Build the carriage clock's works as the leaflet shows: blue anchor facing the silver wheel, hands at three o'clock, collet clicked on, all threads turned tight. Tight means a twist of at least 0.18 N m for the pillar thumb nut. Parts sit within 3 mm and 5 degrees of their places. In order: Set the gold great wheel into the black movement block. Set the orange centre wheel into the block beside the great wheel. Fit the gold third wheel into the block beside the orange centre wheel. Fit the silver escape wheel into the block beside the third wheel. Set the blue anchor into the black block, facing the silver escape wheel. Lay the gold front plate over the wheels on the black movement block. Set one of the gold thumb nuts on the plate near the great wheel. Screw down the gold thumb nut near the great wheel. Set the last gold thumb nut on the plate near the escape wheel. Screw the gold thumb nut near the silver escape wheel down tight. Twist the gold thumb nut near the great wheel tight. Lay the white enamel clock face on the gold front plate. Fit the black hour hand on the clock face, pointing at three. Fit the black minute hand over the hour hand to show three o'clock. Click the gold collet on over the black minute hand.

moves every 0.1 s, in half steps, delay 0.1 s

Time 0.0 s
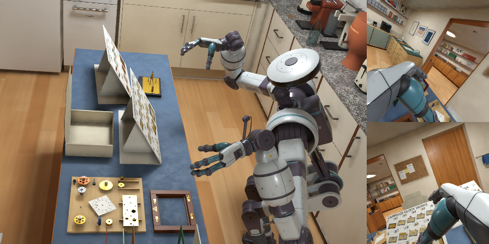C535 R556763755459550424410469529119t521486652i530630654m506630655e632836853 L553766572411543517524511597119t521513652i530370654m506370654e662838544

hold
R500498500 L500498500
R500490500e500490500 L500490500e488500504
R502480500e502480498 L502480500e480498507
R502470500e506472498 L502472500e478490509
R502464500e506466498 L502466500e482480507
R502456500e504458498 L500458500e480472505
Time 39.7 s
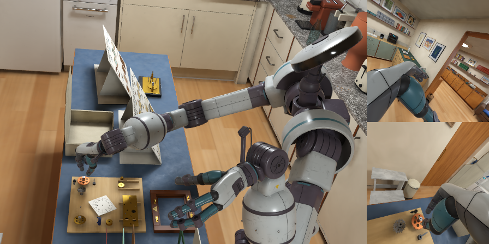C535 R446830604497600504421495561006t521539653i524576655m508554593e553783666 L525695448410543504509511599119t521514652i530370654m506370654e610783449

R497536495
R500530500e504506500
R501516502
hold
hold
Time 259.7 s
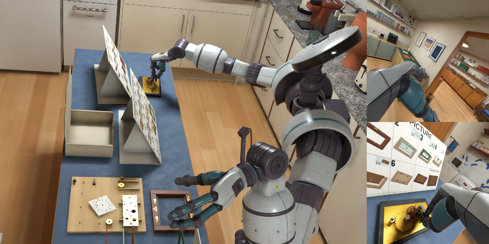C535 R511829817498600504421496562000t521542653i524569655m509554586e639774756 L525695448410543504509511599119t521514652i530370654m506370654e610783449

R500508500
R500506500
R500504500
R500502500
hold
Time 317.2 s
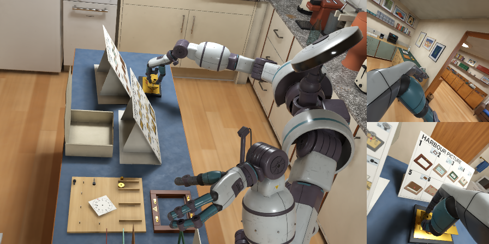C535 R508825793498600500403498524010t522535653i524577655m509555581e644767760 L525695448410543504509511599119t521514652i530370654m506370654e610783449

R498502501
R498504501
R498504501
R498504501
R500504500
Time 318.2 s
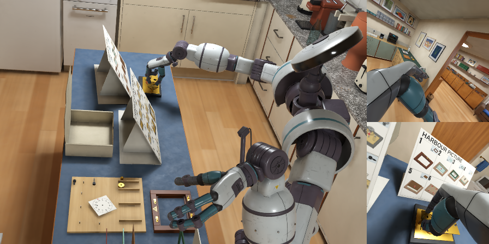C535 R507827793498600500403498524010t523535653i524577655m509555581e644768759 L525695448410543504509511599119t521514652i530370654m506370654e610783449

R500506500
hold
R500500500
hold
hold
hold
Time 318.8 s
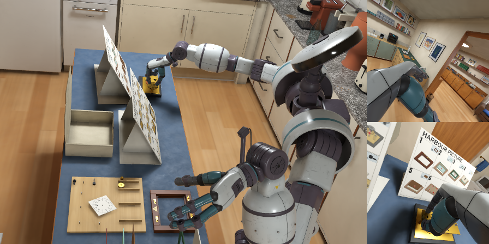C535 R507827793498600500403498524010t523536653i524577655m509555581e644769759 L525695448410543504509511599119t521514652i530370654m506370654e610783449

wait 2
R500500500500514500500
R500500500499530498500
R500502500500538500500
R500502500500538500500
R500500500502538499500
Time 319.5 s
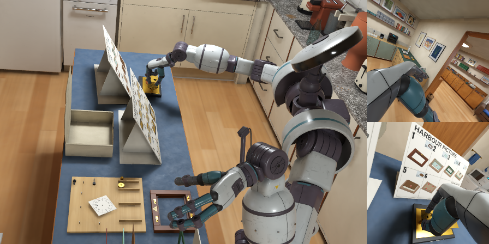C535 R507827793498600500410498543010t522536653i524577655m509555581e644770759 L525695448410543504509511599119t521514652i530370654m506370654e610783449

R500500500502540499500
R500500500502540499500
R500500500502538499500
R502500499502538499500t500505499
R502500499502536499500
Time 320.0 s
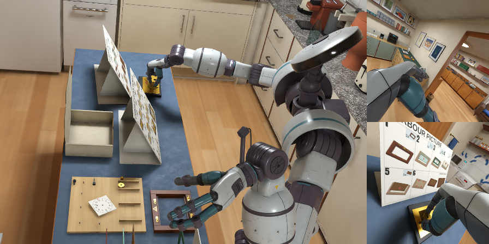C535 R507827794498600501428498569010t522536653i524577655m509555581e641775756 L525695448410543504509511599119t521514652i530370654m506370654e610783449

R500500500502524499500
R500500500
hold
hold
Rt500503499i500497499
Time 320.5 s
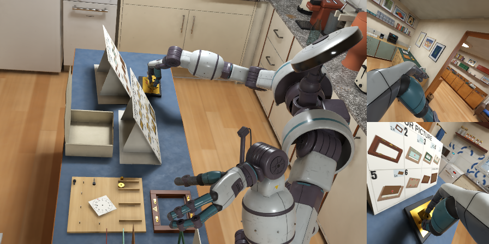C535 R507827794499600502441498581010t522536653i524577655m509555580e638778754 L525695448410543504509511599119t521514652i530370654m506370654e610783449

Rt499500500i500499500
Rt500499500i500501500
hold
Rt500499500i500501500
Rt500498500i500501500
Rt500495500i499505500m500500501
Ri499507499m500498504
Rt500498500i499504499m500497506
Rt500501500m500500508
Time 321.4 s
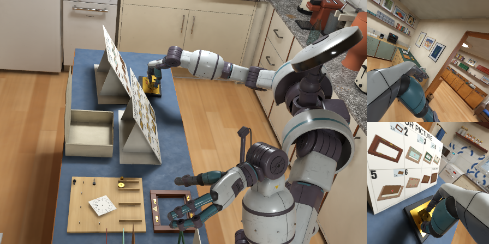C535 R507827794499600502441498581019t522530653i523584655m509554583e638778754 L525695448410543504509511599119t521514652i530370654m506370654e610783449

R506500501497500499500m500501507
R514502503493500497500m500502505
R524502501m500500503
R530500495m500500502
R532500487499500498500
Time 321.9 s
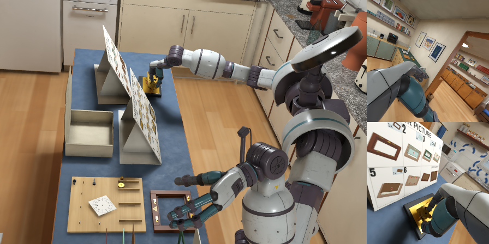C535 R512827793500600500441501581018t522532653i523586655m509554592e642776755 L525695448410543504510511599119t521514652i530370654m506370654e610783449

R528498480i500498500
R518500472
R508500469i501495500
R499502469e503498501
R489500472i501496499
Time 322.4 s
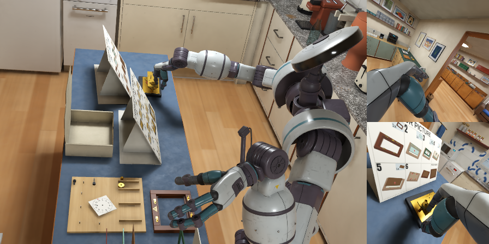C535 R517827788501600500442501581018t522532653i522586655m509554592e647775756 L525695448410543504510511599119t521514652i530370654m506370654e610783449

R479500475i501496499
R471500481i500499500
R473502491
R476504499i499503501
R478502507i499503500
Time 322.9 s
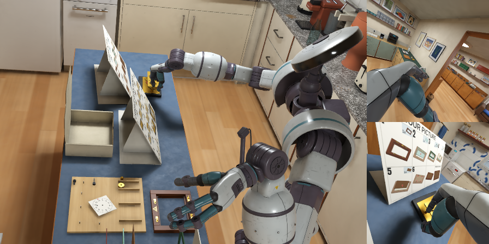C535 R511827783501600499441502581015t522532653i523580654m509554592e643777755 L525696448410543504509511599119t521514652i530370654m506370654e610783449

R480500513i499505501
R483500518
R488500522i499507501
R495502525i499507501
R502502525i499507501
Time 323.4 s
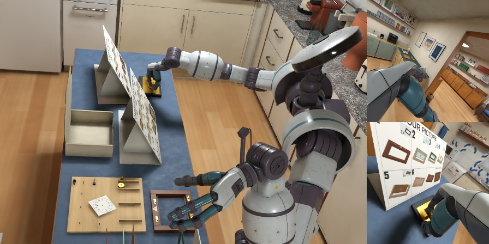C535 R507827787501600499441502580016t522532653i523583655m509554593e637778753 L525696448410543504509511599119t521514652i530370654m506370654e610783449

R508502523
R513500520i499501500
R511500514
R506498506i500497499
hold
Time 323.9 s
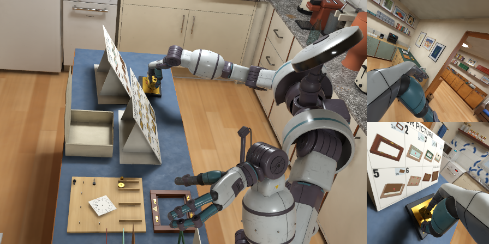C535 R509827792501600499441502581019t522532653i522588655m509554593e638777754 L525695448410543504509511599119t521514652i530370654m506370654e610783449

Ri500496499
hold
R504502502i500496499
R510504505501498502500i500495499
R518504505
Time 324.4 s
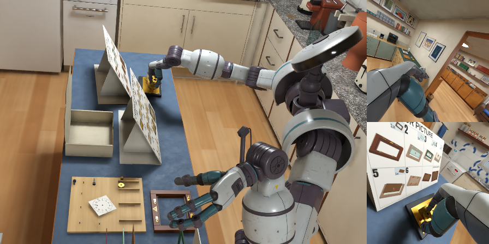C535 R509828793501600499441501581018t522532653i522586655m509554593e639777754 L525695448410543504509511599119t521514652i530370654m506370654e610783449

R522502500
R523500495i500495500
R521500489
R517500482
R512502478i501493499
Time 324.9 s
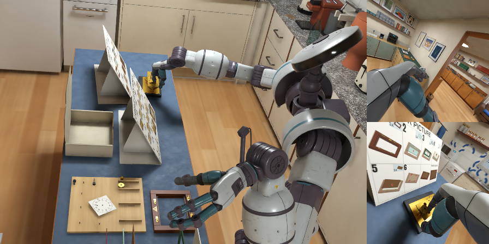C535 R514828792500600500440500580019t522532653i522587655m509554593e645775756 L525695448410543504510511599119t521514652i530370654m506370654e610783449

R505502475
R499502472i501491498
R492500469i501492498
R484500472i500498499
R478502481i500502500e482502497
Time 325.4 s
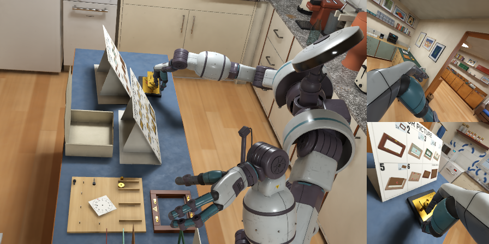C535 R516828787500600500441500581014t522532653i524578653m509554593e647776756 L525695448410543504509511599119t521514652i530370654m506370654e610783449

R476502489i499505501
R478502495i499506502
R478504500i499508502
R478502507i499508502
R480502513i499508501
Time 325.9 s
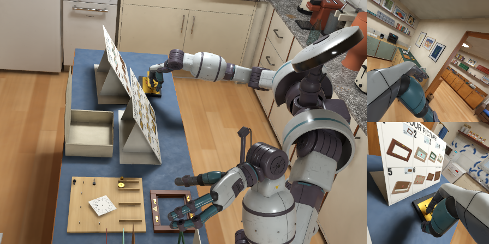C535 R510828784500600499440501580015t522532653i523580654m509554593e642778754 L525695448410543504509511599119t521514652i530370654m506370654e610783449

R483502518i498508501
R488502522i498507501
R495500525
R501500523
R507500522i500498499
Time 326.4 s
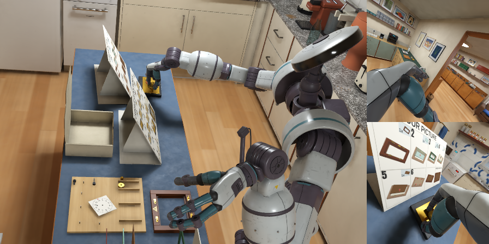C535 R506828789501600499440501580019t522532653i522588656m509554593e637778754 L525695448410543504509511599119t521514652i530370654m506370654e610783449

R512500519
R515500516i500497499
R518500513i500498500
R520498506
R523498499i500498500
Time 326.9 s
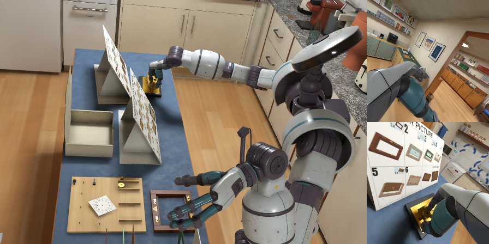C535 R510828793500600499440501580018t522532653i522586655m509554593e641776755 L525695448410543504510511599119t521514652i530370654m506370654e610783449

R522500493i500497500
R520500490
R515500483i501496499
R513502480i501494499
R505500475i501493498
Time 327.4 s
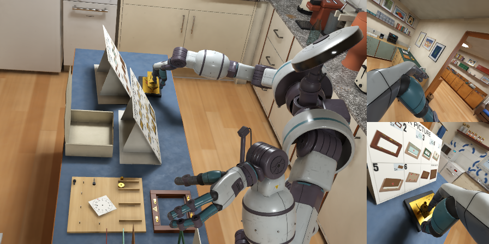C535 R515828791500600500440500580019t522532653i522588655m509554593e646775756 L525695448410543504510511599119t521514652i530370654m506370654e610783449

R499500472i501492498
R492498472i501492498
R484500475i500497500
R477500479i500500501
R474500486i500503501
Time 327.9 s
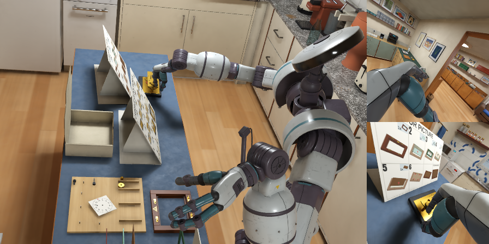C535 R514828785500600500440500580014t522532653i523578654m509554593e645777755 L525695448410543504509511599119t521514652i530370654m506370654e610783449

R477504493i499505501
R478502502i499506501
R479502508i499506501
R480500513i499507501
R483502518i499508501
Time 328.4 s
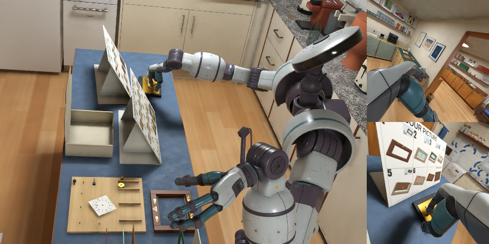C535 R509828784500600499440501580015t522532653i523579654m509554593e641778754 L525695448410543504509511599119t521514652i530370654m506370654e610783449

R488502522i498509501
R495502525
R501500523i499504501
R507498522i499501501e503488508
R510500520i500498500
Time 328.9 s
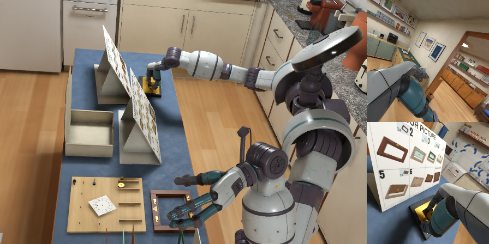C535 R507828791501600499440501580020t522532653i522589656m509554593e638778754 L525695448410543504509511599119t521514652i530370654m506370654e610783449

R510500515i500496499
Ri501496499
hold
Ri500498500
hold
R506500501
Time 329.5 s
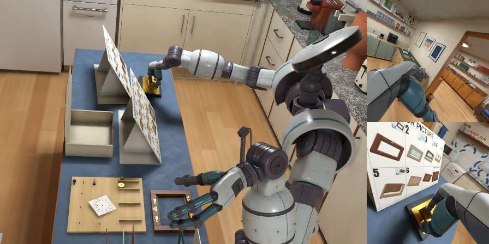C535 R508828792500600499440501580018t522532653i523585655m509554593e639777755 L525695448410543504509511599119t521514652i530370654m506370654e610783449

R514498503
R519498504
R523500502i500497499
R523500495
R521500489
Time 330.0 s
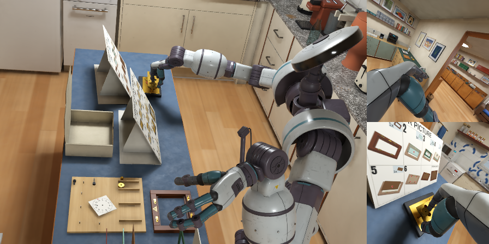C535 R513828793500600500440501580018t522532653i522586655m509554593e644775756 L525695448410543504510511599119t521514652i530370654m506370654e610783449

R515500483i501496499
R512502478i501494499
R505500475
R499500472i501492499
R492498472
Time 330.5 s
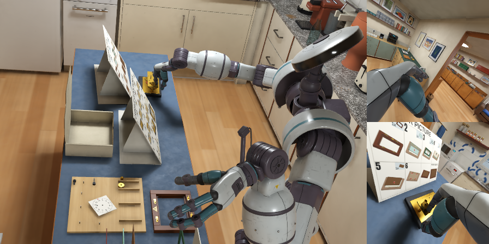C535 R516828789500600500441500581017t522532653i523584654m509554593e647775757 L525695449410543504510511599119t521514652i530370654m506370654e610783449

R484500475i500498500
R478500481i500501500
R475502487i499504501
R477504493i499505501
R477502501i499507502
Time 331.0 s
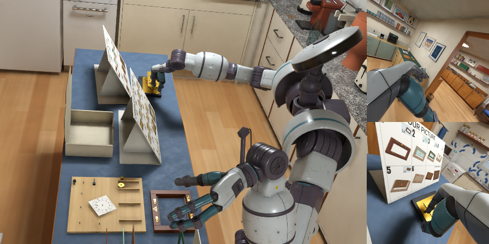C535 R512828784500600500440501580014t522532653i523579654m509554593e644777755 L525696448410543504509511599119t521514652i530370654m506370654e610783449

R479500508i499507501
R480500513i499508501
R483502518i499508501
R488502522i498508501
R495502525
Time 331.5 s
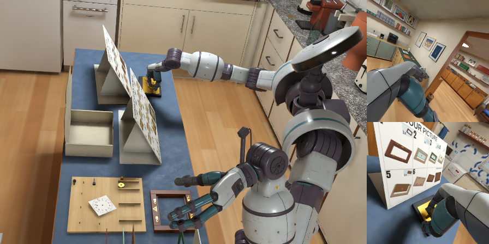C535 R507828786501600499440501580017t522532653i523585655m509554593e638778754 L525696448410543504509511599119t521514652i530370654m506370654e610783449

R499500524
R507500522
R512498519i500497500
R515500516
R518500513i501496499
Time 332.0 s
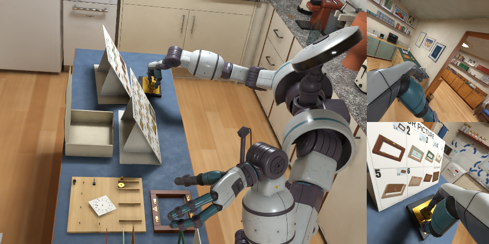C535 R508828792501600499440501580019t522532653i522587655m509554593e638777754 L525695448410543504509511599119t521514652i530370654m506370654e610783449

R520500506e521486510
R522498500
R522498493i500497500
R520502487
R515500483i500495500
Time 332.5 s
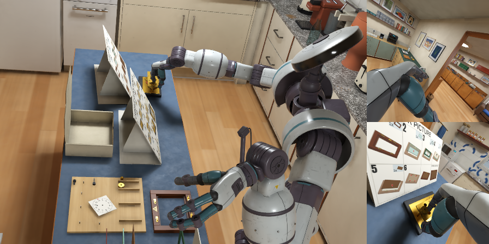C535 R514828793500600500440501580019t522532653i522588655m509554593e644775756 L525695448410543504510511599119t521514652i530370654m506370654e610783449

R511500481
R507500477i501492499
R500500474i501491498
R492498472i501491498
R485500474i500497499
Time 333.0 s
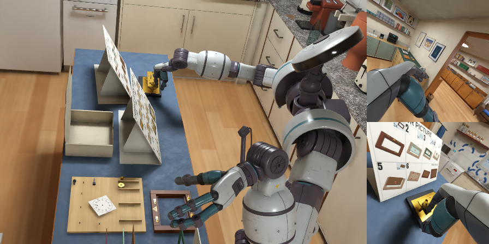C535 R517828788501600500441500581016t522532653i523582655m509554593e647774757 L525695448410543504510511599119t521514652i530370654m506370654e610783449

R477498479
R475500487i500503500
R477502493i499505501
R477502501i499506501
R478502507i499507502
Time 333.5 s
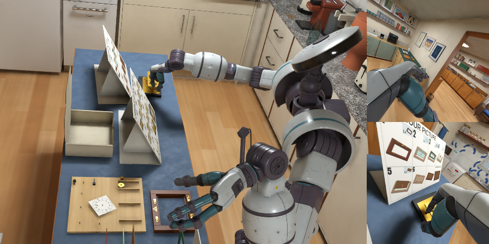C535 R511828784500600499440501580014t522532653i523579653m509554593e643777755 L525696448410543504509511599119t521514652i530370654m506370654e610783449

R480502513i499507502
R485500517i499508501
R488500522i498507501
R495502525i498506501
R502500525
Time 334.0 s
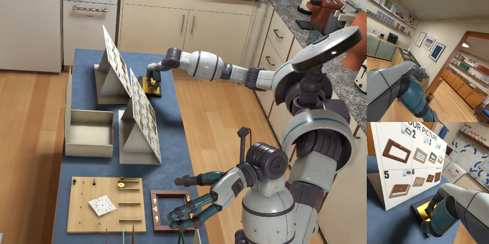C535 R507828788501600499440501580018t522532653i522587655m509554593e638778754 L525695448410543504509511599119t521514652i530370654m506370654e610783449

R507500522
R510500520i500499499
R514500515i501497499
R518500510i501496499
R520498506
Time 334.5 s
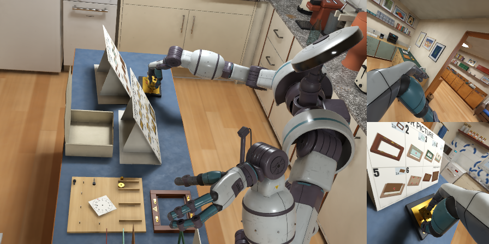C535 R509828793501600499440501580018t522532653i523587655m509554593e639777755 L525695448410543504509511599119t521514652i530370654m506370654e610783449

R522500500i500497500
R523500495e523488509
R521500489e523488509
R515498483i500495499e519492507
R511500481i501494499e514496503
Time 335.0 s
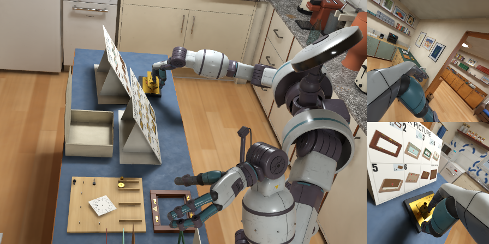C535 R515828792500600500440500580019t522532653i522588655m509554593e645774757 L525695448410543504510511599119t521514652i530370654m506370654e610783449

R505500475i501493499
R499498472i501492499
R492500472
R484502475i500498499
R483500480
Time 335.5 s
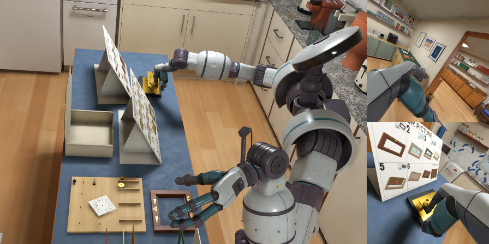C535 R516828787500600500441500581015t522532653i523580654m509554593e647774757 L525695448410543504509511599119t521514652i530370654m506370654e610783449

Ri499503500
Ri499505501
R499502503i499506501
Ri499507501
R494502502
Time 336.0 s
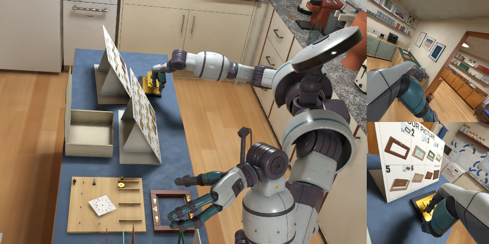C535 R514828784500600499440501580015t522532653i523579654m509554593e645775756 L525695448410543504509511599119t521514652i530370654m506370654e610783449

R487502499i498508502
R477502498i498509502
R475502502i498510502
R475504509i498510501
R479502516i498511501
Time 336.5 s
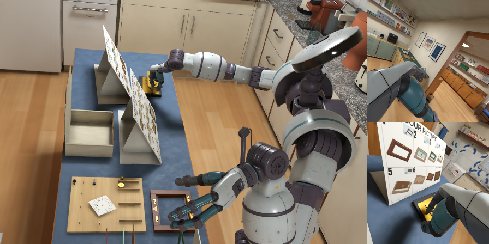C535 R510828784500600499440501580015t522532653i523580654m509554593e642777755 L525695448410543504509511599119t521514652i530370654m506370654e610783449

R482502521i498511501
R489502524
R495502525i499505501
R501500523i500500501
R506500520i501494499
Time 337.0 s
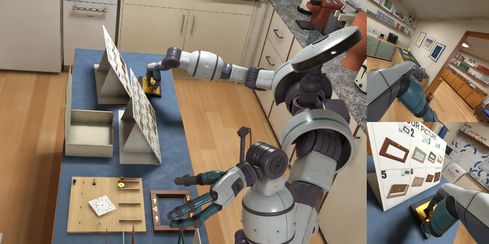C535 R507828789501600499440501580021t522532653i521592656m509554593e638778754 L525695448410543504509511599119t521514652i530370654m506370654e610783449

R510500520i501493499
R510500515i501494499
hold
Ri500497500
hold
